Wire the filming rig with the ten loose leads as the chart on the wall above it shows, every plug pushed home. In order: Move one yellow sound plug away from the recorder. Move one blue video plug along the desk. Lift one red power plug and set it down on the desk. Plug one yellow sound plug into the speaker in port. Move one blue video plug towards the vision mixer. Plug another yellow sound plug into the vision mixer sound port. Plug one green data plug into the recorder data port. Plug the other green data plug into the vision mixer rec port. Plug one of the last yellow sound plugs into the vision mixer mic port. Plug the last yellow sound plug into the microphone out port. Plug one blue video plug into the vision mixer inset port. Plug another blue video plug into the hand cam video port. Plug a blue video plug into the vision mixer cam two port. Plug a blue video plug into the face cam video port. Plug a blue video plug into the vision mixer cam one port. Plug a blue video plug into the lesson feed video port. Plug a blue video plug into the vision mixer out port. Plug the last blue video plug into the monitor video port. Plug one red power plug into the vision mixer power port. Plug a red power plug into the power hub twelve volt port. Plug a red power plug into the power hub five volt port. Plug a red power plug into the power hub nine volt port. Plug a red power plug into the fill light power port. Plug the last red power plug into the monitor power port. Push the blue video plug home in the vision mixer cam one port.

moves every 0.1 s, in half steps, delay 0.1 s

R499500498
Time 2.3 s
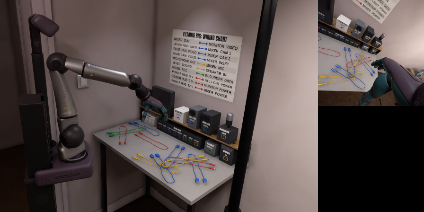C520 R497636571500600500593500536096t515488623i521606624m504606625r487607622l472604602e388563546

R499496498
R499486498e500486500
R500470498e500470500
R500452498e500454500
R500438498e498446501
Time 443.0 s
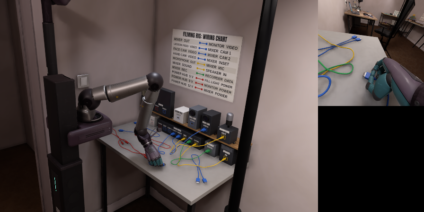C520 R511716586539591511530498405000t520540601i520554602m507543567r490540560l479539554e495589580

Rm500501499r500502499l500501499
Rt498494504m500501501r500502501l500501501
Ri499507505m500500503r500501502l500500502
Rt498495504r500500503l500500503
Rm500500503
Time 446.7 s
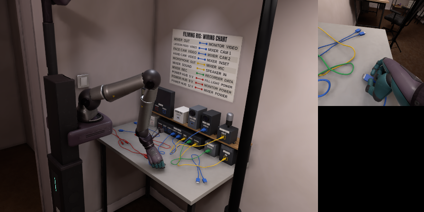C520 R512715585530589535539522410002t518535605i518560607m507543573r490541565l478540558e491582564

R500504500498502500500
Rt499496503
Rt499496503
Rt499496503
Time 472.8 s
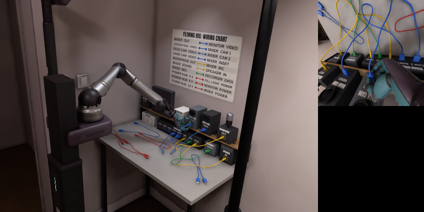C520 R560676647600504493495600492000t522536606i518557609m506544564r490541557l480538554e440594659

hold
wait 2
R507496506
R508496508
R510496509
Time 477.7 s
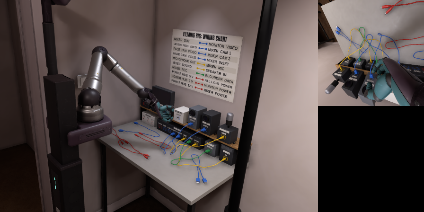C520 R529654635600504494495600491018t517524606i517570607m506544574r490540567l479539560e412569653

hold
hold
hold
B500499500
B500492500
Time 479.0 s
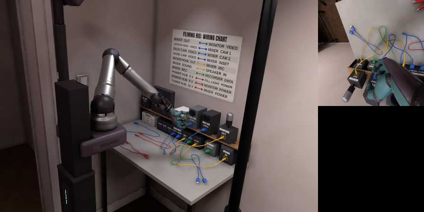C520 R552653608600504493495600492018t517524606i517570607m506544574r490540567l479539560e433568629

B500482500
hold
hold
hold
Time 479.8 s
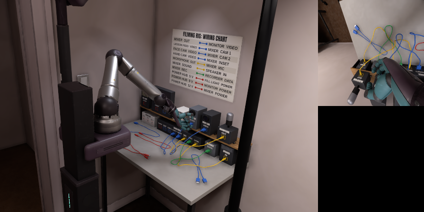C520 R556653604600504493495600491018t517524606i517570607m506544574r490540567l479539560e439568622

R499500496500500502500
R496508483498502508500
R492518465498504518500
R484540435495510538500
R482556411493516556500
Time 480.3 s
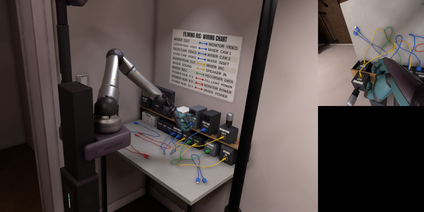C520 R556655602599507492492599491018t517524606i517570607m506544574r490540567l479539560e441566621

R486570400492520570500e658418389
R499576401494524579500e675444385
R513582409494526585500
R532590417497532592500
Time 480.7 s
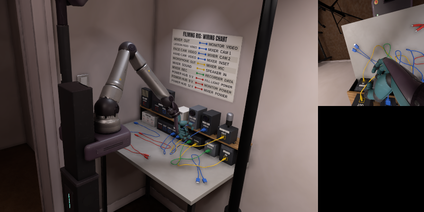C520 R553666588591538482460591489018t517524606i517570607m506544574r490540567l479539560e462554607

R545598422498536596500
R555604423499540598500
R557608423502542597500
R551602424503540591500e674692422
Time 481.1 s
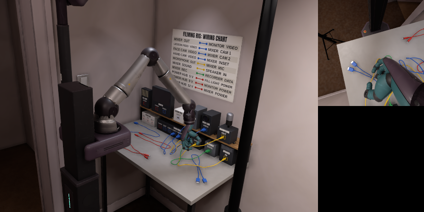C520 R558682575558574466421561497018t517524606i517570607m506544574r490540567l479539560e493562593

R542596428504540581500e648706413
R534584432504536571500e617710406
R523570444503530558500e587698409
R517554455502524544500
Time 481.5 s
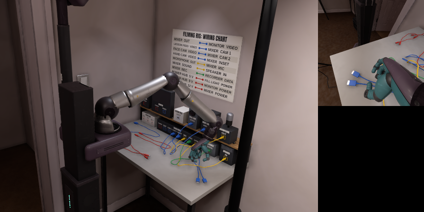C520 R564698564511591460404520518018t517524606i517570607m506544574r490540567l479539560e518592580

R507534471502514527500
hold
hold
hold
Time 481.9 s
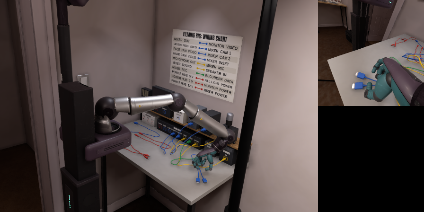C520 R566705558489592461404500528018t517524606i517570607m506544574r490540567l479539560e525612570

hold
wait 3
R496498501
R495498503
hold
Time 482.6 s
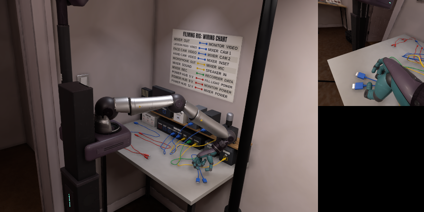C520 R566705558489592461404500528018t517524606i517570607m506544574r490540567l479539560e525613570

hold
hold
R496500499
R494502490
R489506479502500499500
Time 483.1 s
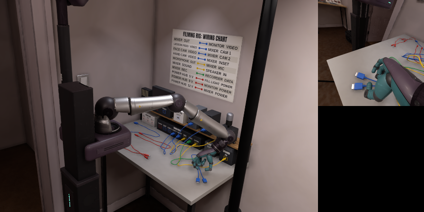C520 R565705558489592461404500528018t517524606i517570607m506544574r490540567l479539560e525613570

R481514459507498497500
R472522442511496496500
R465530428513494497500
R463532421513494497500
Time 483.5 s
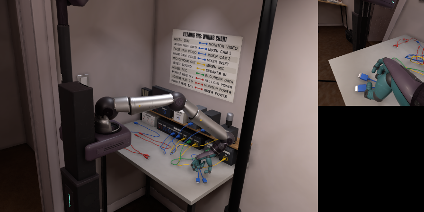C520 R563707554490593464404500527018t517524606i517570607m506544574r490540567l479539560e525610569

R467536429513494497500
R474536445
R482534471
R491528496500498500500
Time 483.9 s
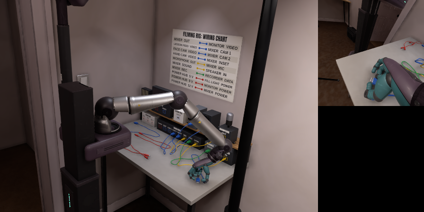C520 R559713543492595470403500524018t517524606i517570607m506544574r490540567l479539560e526606563

R498518516496498501500
R503510530491498502500
R506504536489500502500
R507502541487500501500
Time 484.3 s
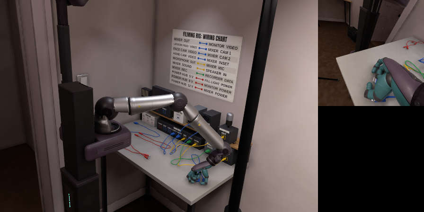C520 R558716543492595469403500523018t517524606i517570607m506544574r490540567l479539560e526610564

R507500541487500501500
R508500537489500502500t500501500
R505500530491500502500
R504500519
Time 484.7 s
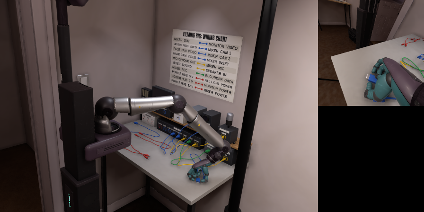C520 R559717549491592463403500523018t517524606i517570607m506544574r490540567l479539560e525614568

R500500510
hold
hold
hold
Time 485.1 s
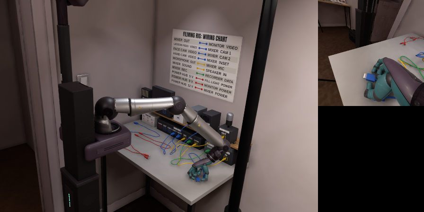C520 R560717552491591461403500523017t517525606i517570607m506544574r490540567l479539560e525616569

Rt500504500i500495500
hold
Rt500504500
Ri501495500
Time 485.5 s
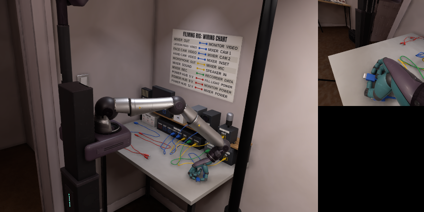C520 R560717552491591461403500523012t517528607i517566608m506544574r490540567l479539560e525616569

Rt500502500i501495500
Rt500497500i501495500
Rt500498500i500499500
R498500500t500509496i501492496m500500499r500500498l500500499
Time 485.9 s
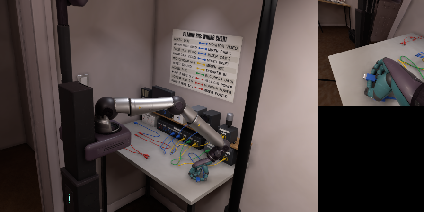C520 R560717552491591461403500523010t518528607i518561608m506544574r490540567l479539560e525616569

R498502500t502520491i503484490m500500497r500500497l501500497
R498504500t503527485i505477484r500500497
R498504500t503524487i505478485m500500497r500500497l501501497
Rt502525486i505477485m500500497r500500497l501501497
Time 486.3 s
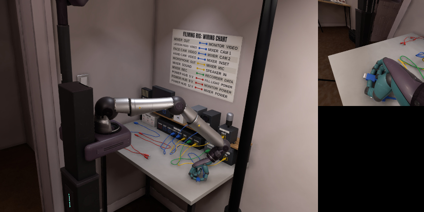C520 R560717552491591461403500523007t518530606i518561607m506544571r490540564l479539557e525616569

Rt503527483i506475482m500500497r500500497
Rt503528481i506473480m500500497r500500497l500500498
Rm500500497r500500497l500500498
Rm500500497l500500498
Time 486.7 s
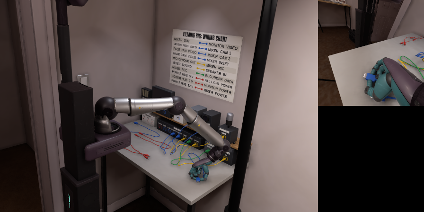C520 R560717552491591461403500523007t519531607i518561608m506544568r490540560l479540554e525616569

hold
Rm500500497r500501498l500501499
R496504499
hold
Rm500501499r500501499l500501499
